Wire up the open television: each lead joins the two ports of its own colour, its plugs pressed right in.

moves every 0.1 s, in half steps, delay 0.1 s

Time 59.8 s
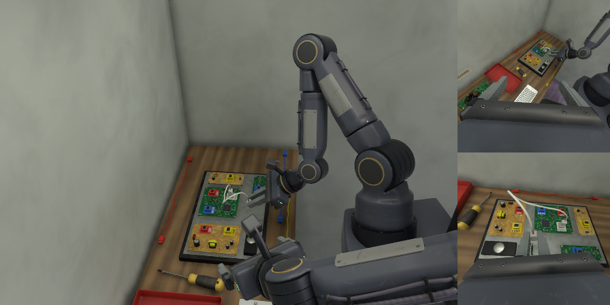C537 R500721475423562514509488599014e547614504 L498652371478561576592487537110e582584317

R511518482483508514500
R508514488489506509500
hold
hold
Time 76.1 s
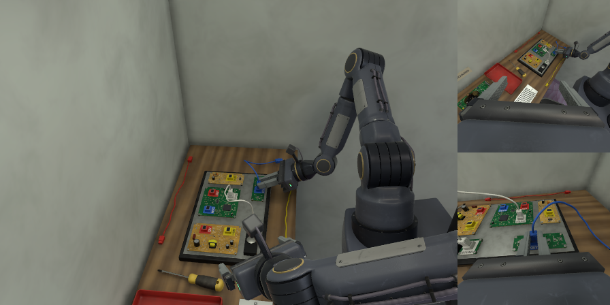C537 R509733510411544514516500599014e588637525 L498652371478561576592487537110e582584317

hold
hold
R499518498
R499524498
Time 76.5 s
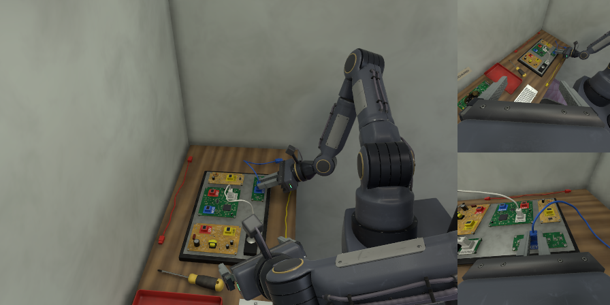C537 R509733510412545514516500599014e587638525 L498652371478561576592487537110e582584317

R497522500
hold
hold
R502508499
R503500497498500494515
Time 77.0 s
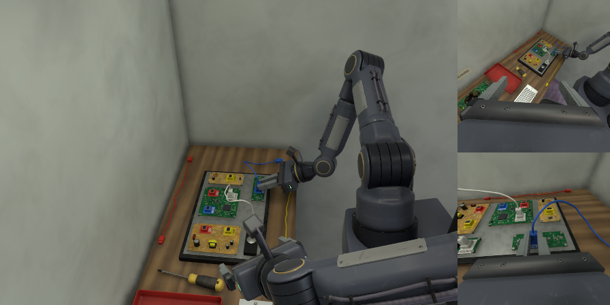C537 R509734510411544514516500599014e587639526 L498652371478561576592487537110e582584317

R503498497
hold
hold
hold
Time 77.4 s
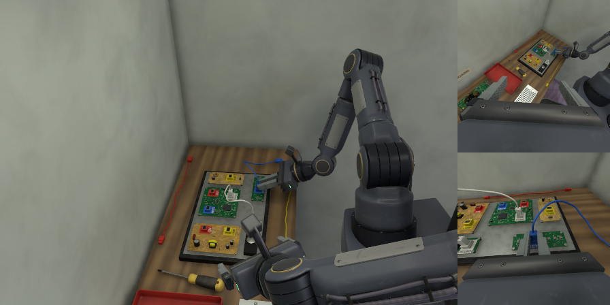C537 R509734510412546514516500599017e587638525 L498652372478561576592487537110e582584317

hold
hold
hold
R509490498503500497500
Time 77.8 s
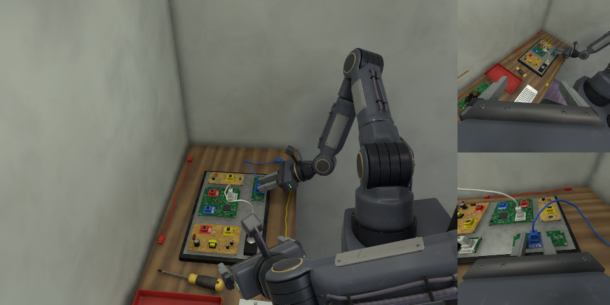C537 R509734510413547514516500599029e587637525 L498652372478561576592487537110e582584317

R516482497505502490500
R524472498508502482500
R527462498512502477500
R527452501513502473500
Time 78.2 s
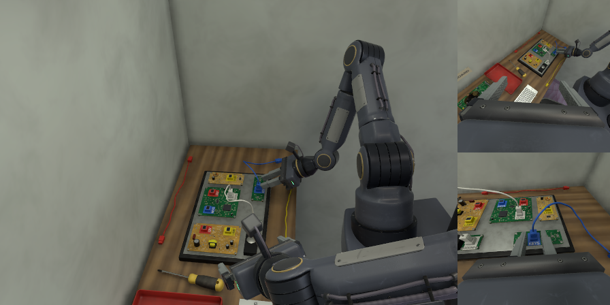C537 R513730510417554517516494599029e586630522 L498652372478561576592487537110e582584317

R524444503514502467500
R518442511514502464500
R513442521513500466500
R511448535511498464500
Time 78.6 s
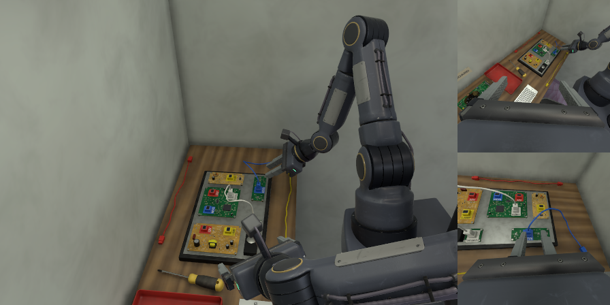C537 R517719512432570524515481597029e579606507 L498652372478561576592487537110e582584317

R513454546511498464500
R515468558509498464500
R519478565507498462500
R520486570506496464500
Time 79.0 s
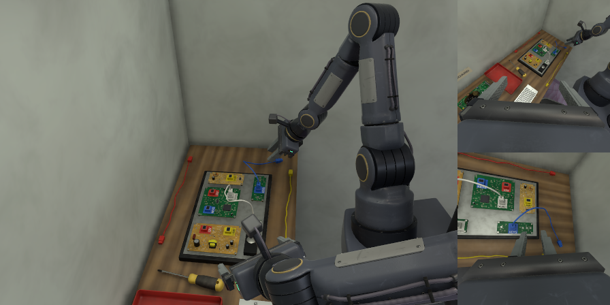C537 R519710522452583528507471596029e577592489 L498652371478561576592487537110e582584317

R521490574504494462500
R524496577502494462500
R524502577500496463500
R526508573499496462500e476528536
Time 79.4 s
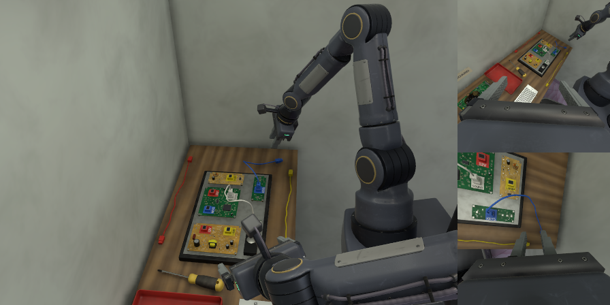C537 R523709538475593529495469595029e572591488 L498652371478561576592487537110e582584317

R524512571499496462500
R522520566496496464500
R517530557493496464500
R515544542492498462500
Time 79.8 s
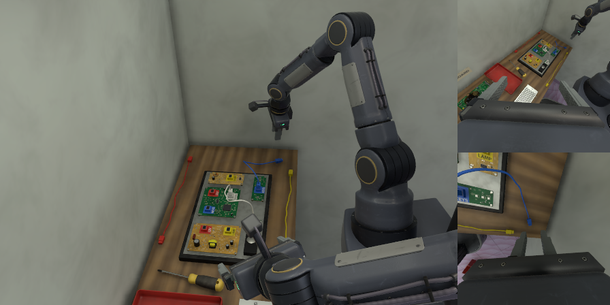C537 R528713553501597525484475595029e566599497 L498652372478561576592487537110e582584317

R511552525490498464500
R506558508490498464500
R505562496489500465500
R502556490490500469500e451570529
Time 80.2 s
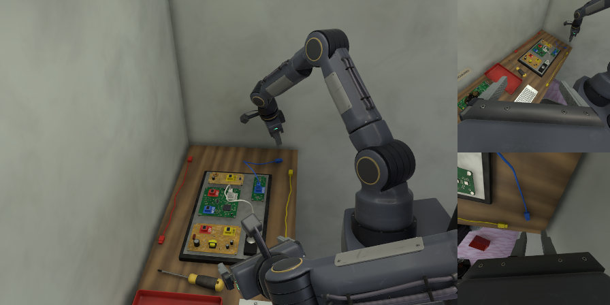C537 R529725557527595518477489597029e555612506 L498652372478561576592487537110e582584317

R502548490491500474500
R502534493493500482500
R500522494495500488500
hold
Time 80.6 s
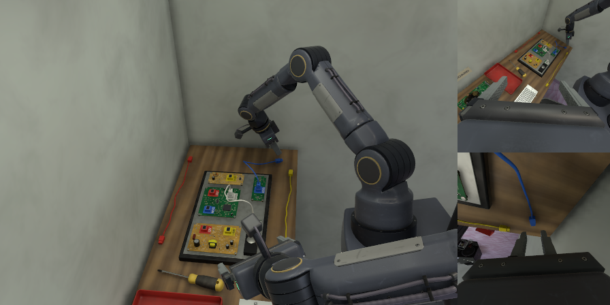C537 R529734556543590511476499597029e546626511 L498652372478561576592487537110e582584317

R502502499
R502498499500500500500
hold
R502498499
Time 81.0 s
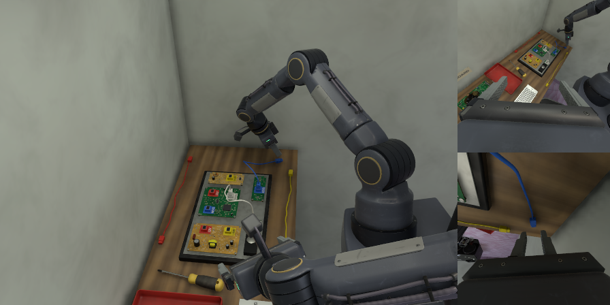C537 R529735556544589511476500597029e544628511 L498652372478561576592487537110e582584317

hold
hold
R502512499
R502528499500498503500
R502540499500496503500
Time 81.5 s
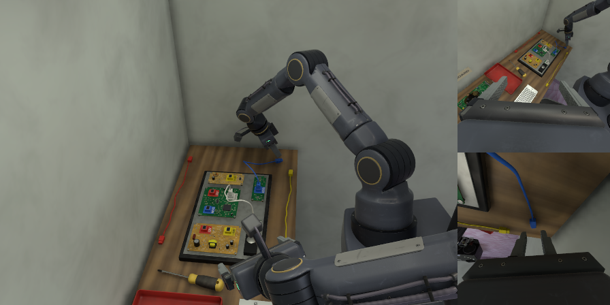C537 R529737556544589511476500597029e544629512 L498652372478561576592487537110e582584317

R502542499
R500534497501498502500
R502520499
R502508499
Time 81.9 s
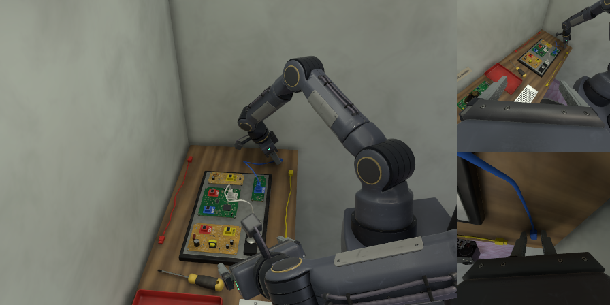C537 R529745556543590512474500597029e542634513 L498652372478561576592487537110e582584317

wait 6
R502498499500500500471
hold
hold
hold
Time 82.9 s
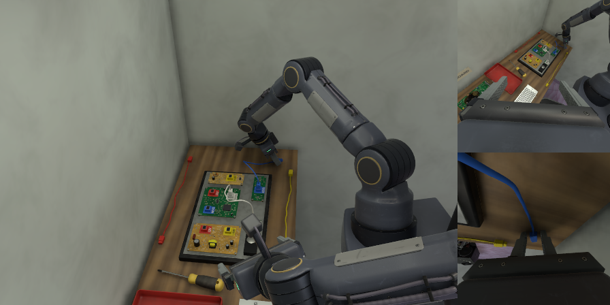C537 R529746556543590512474500597024e542635513 L498652372478561576592487537110e582584317

hold
hold
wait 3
R496488495
R489478491500500503500
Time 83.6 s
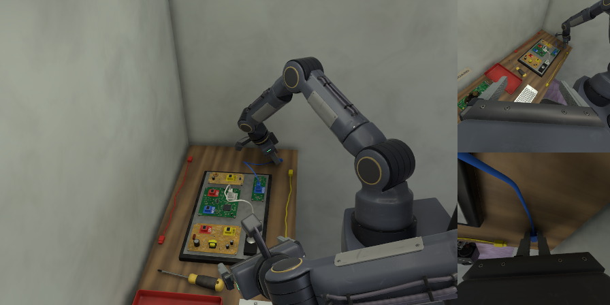C537 R529746556543590512474500597014e542635513 L498652372478561576592487537110e582584317

R475470480499502508500
R461466470500504516500
R446466462501504523500e515460487
R438466455500506531500
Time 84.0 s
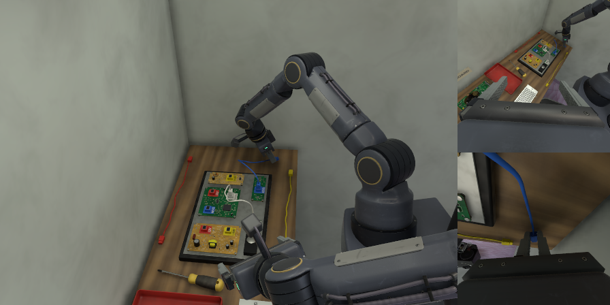C537 R524741552538592511476498597014e542629511 L498652372478561576592487537110e582584317

R439464450500508534500
R440458449499508535500
R443454449499508535500
R443448446498508538500
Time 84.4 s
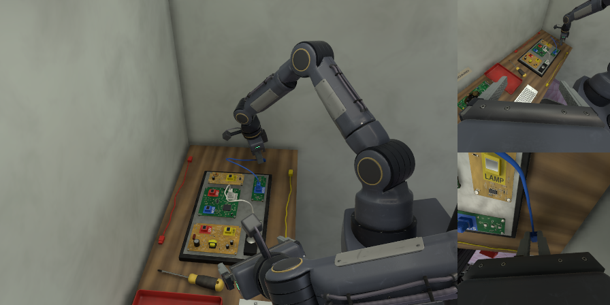C537 R510733543516598510481493598014e547619507 L498652372478561576592487537110e582584317

R445444445498508538500
R449440446498508538500
R448436445497510537500
R449438444499510535500e535460476
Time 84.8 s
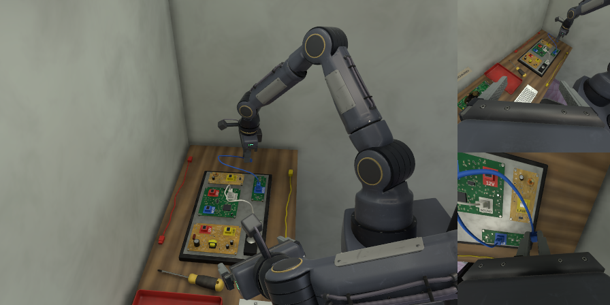C537 R498722531489599510490489599014e554608501 L498652372478561576592487537110e582584317

R448440442499508535500
R446442440497508537500
R447452438497508537500
R447462435497506537500e498476467
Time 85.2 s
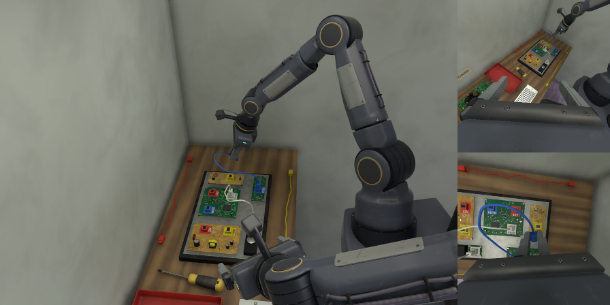C537 R486709519464593510500489599014e560599496 L498652372478561576592487537110e582584317

R447480432496506538500e482486470
R450500432496506538500
R458522439497506537500
R462538440498506538500
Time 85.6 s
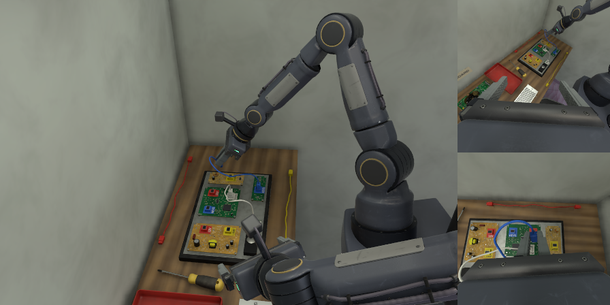C537 R475705505441580510507492599014e558597490 L498653371478561576592487537110e582584317

R469552448498506538500e446568551
R474560454497506537500e444592564
R481556466497506534500
R487546472499504530500
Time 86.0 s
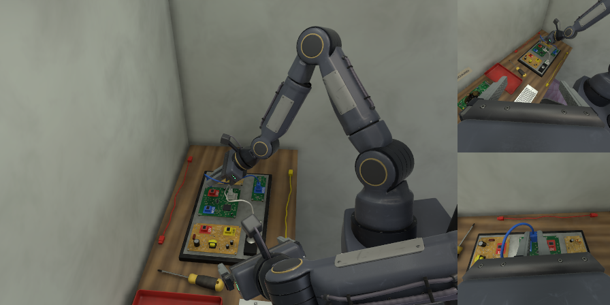C537 R468716494423562512513497599014e547610500 L498652371478561576592487537110e582584317

R492534481498502523500
R495522491499500514500
R499510496501500507500
hold
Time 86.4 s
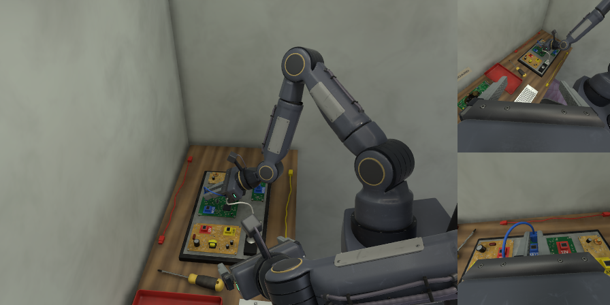C537 R465724490414549513515500599014e540625507 L498652372478561576592487537110e582584317

R502498499
hold
hold
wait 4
R503504497
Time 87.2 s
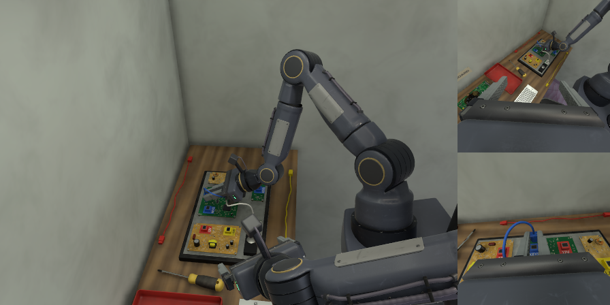C537 R465725490413548513515500599014e539627507 L498652372478561576592487537110e582584317

R505510496
R505520493
R503526495
R503524497
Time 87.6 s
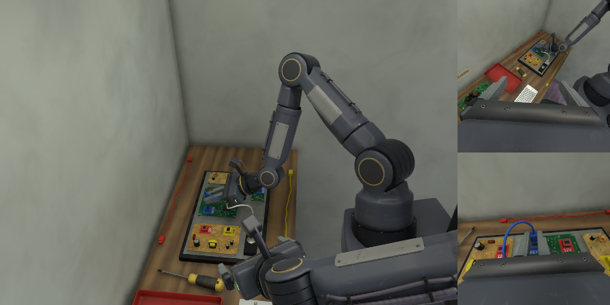C537 R466728489413548513515500599014e538629508 L498652372478561576592487537110e582584317

R503522497
R503518497
R503514500
R503514500499500498500
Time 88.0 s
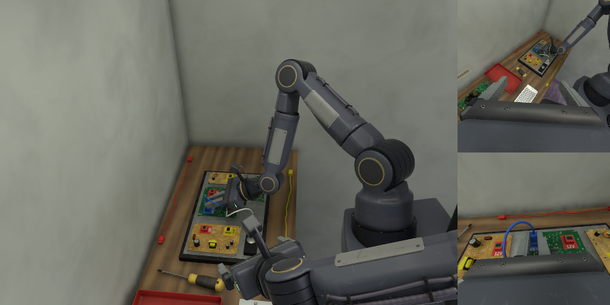C537 R466732489413547514515500599014e536634509 L498652372478561576592487537110e582584317

R502512499
hold
R502506499
R502506499
hold
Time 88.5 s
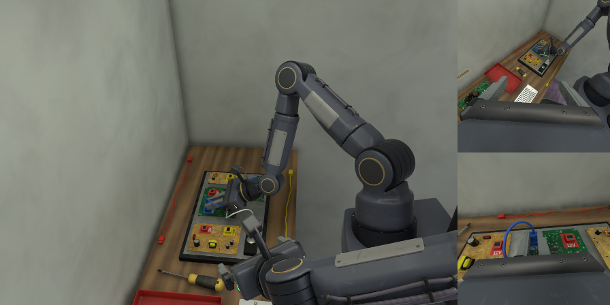C537 R466733489413547514516500599014e536636510 L498653371478561576592487537110e582584317

R502506499
R500512500
R497520500
hold
hold
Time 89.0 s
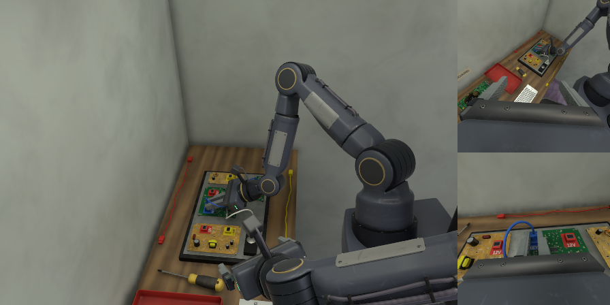C537 R466734489412546514516500599014e536637510 L498652371478561576592487537110e582584317

hold
R500508500
R502500499498500494515
R503498497499500496500
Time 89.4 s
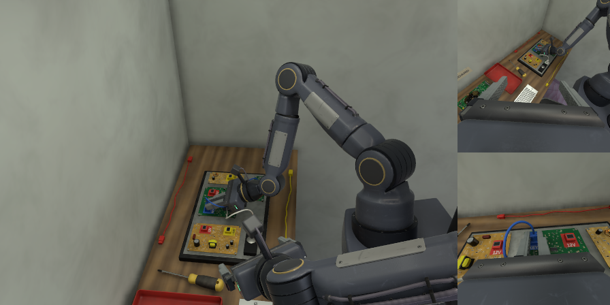C537 R466734489412546514516500599014e536637510 L498653371478561576592487537110e582584317

hold
hold
hold
hold
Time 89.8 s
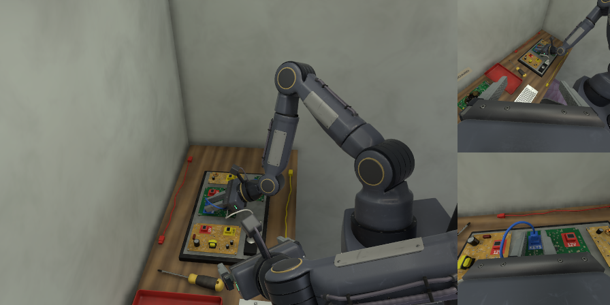C537 R466734489413548514516500599029e536636510 L498652371478561576592487537110e582584317

hold
R501498502
hold
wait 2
R511488498500500500505e500486494
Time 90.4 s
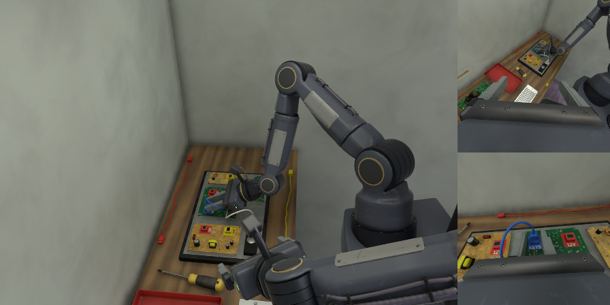C537 R466734489413548514516500599029e536636510 L498652372478561576592487537110e582584317

R525476495
R543456492
R559442489
R569426488
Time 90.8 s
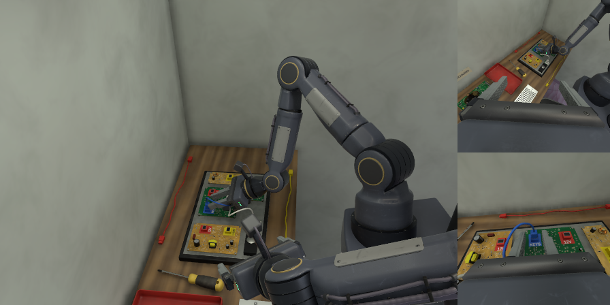C537 R471729488413548514516500599034e539630509 L498653372478561576592487537110e582584317

R571416487499502498500
R559414489496506495500
R548412491491510492500
R533414493485516489500
